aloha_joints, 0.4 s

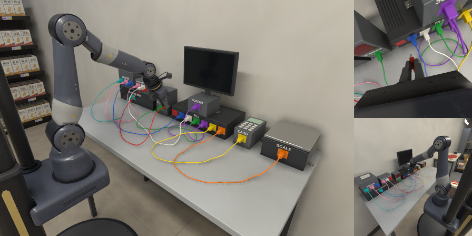R joints 7 18 98 0 37 -1, 530 -58 125, 46 -6 -89, -11 -99 0, 11. Torso joints 437. Base. Camera -183 -790 551, 66 61 -44, 67 -74 0
[0.124, 0.308, 1.716, 0.003, 0.640, -0.012, 0.10, 0.437, 0.000, 0.000, 0.000]

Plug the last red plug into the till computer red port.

[0.079, 0.431, 1.554, 0.056, 0.674, -0.104, 0.00, 0.437, 0.000, 0.000, 0.000]
